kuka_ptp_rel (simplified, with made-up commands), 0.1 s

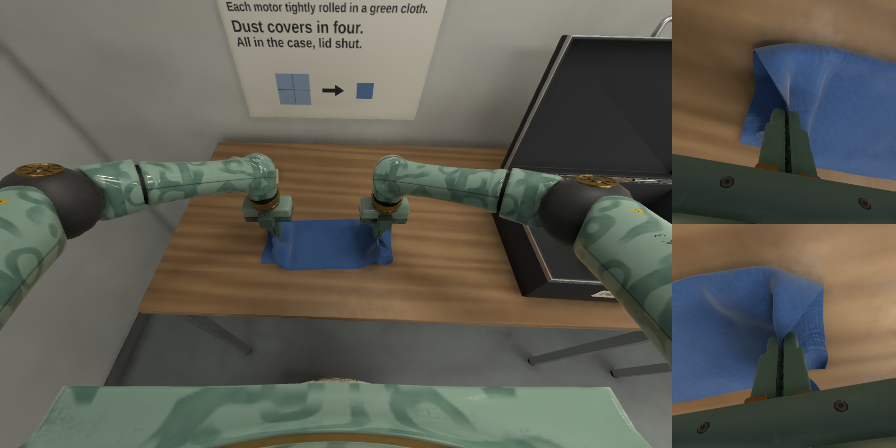R joints 72 21 -96 74 97 -84 -98, 499 -112 55, 1 0 -100, -1 -100 0, 3. L joints 77 26 -103 74 102 -79 75, 504 163 53, -1 0 -100, 0 -100 0, 2. Torso joints 399. Base. Head 0 54. Camera 119 0 626, 58 0 -81, 0 -100 0

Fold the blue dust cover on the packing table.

R: PTP_REL {A1 -0.48, A2 0.07, A3 -0.01, A4 -0.28, A5 -0.51, A6 0.50, A7 -0.39}
R: GRIP(3.3)
L: PTP_REL {A1 -0.79, A2 0.36, A3 0.36, A4 -0.12, A5 -1.00, A6 1.47, A7 -0.84}
L: GRIP(2.9)
